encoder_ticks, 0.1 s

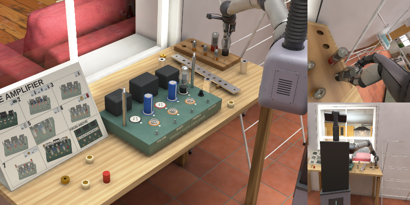R joints 126 60 -1 55 102 45 -98, 417 -669 125, 0 0 -100, 0 -100 0, 31, tips 13 16 105, 20 60 105, 6 60 105, -8 34 54. Torso joints 817. Base. Camera -62 1402 1080, 32 -78 -54, -92 -39 2
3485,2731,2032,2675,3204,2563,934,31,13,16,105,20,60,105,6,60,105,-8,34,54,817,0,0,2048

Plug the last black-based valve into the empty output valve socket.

3483,2731,2032,2674,3204,2563,934,16,14,27,103,20,54,104,5,54,103,-8,34,52,817,0,0,2048
